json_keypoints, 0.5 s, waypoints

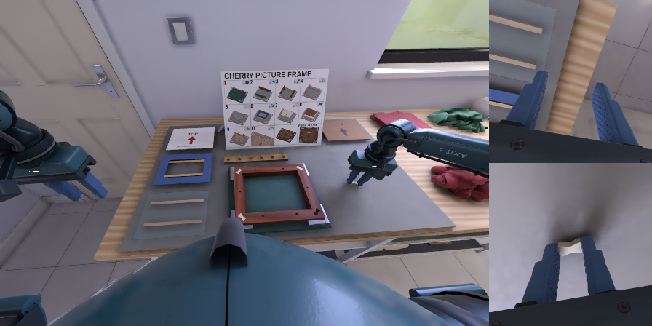R 421 -421 850, 0 0 -100, 32 95 0, 24. L 327 332 1004, 0 0 -100, -4 100 0, 46. Base. Head -4 48. Camera 108 -5 1321, 67 -5 -74, -7 -100 0
{"right": {"points": [421.2, -420.5, 970.5, 413.9, -441.6, 850.6, 428.1, -400.1, 850.4]}, "left": {"points": [327.5, 332.2, 1124.1, 326.0, 365.6, 1004.2, 328.3, 299.4, 1004.1]}, "base": [0.0, 0.0, 0.000], "head": [-0.068, 0.834]}

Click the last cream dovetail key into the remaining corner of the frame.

{"right": {"points": [420.1, -418.8, 992.5, 416.7, -428.5, 872.5, 423.4, -409.6, 872.5]}, "left": {"points": [327.6, 332.6, 1124.2, 326.2, 365.9, 1004.3, 328.6, 299.7, 1004.2]}, "base": [0.2, 0.0, 0.000]}
